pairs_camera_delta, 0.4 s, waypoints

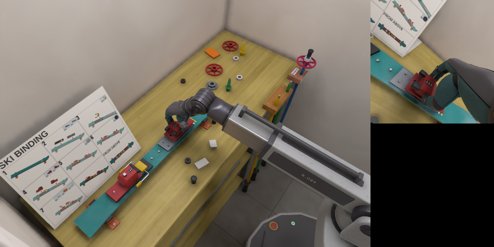R -36 6 1161, 1 61 79, -79 -48 39, 41, tips 15 17 122, 24 73 123, 6 73 123, -8 29 65, -17 31 56. Base. Camera 1019, 0 -61 -79

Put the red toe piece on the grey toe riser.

position x=+0 y=+3 z=+5 rotation rx=+0.0 ry=-0.1 rz=+0.7 grip=-15 thumb thumb_x=+2 thumb_y=+23 thumb_z=-6 index index_x=-1 index_y=-13 index_z=-2 middle middle_x=+0 middle_y=-11 middle_z=-3 ring ring_x=+0 ring_y=+0 ring_z=-1 little little_x=+0 little_y=+0 little_z=+1 | base forward=+0 left=+0 turn_left=+0.0
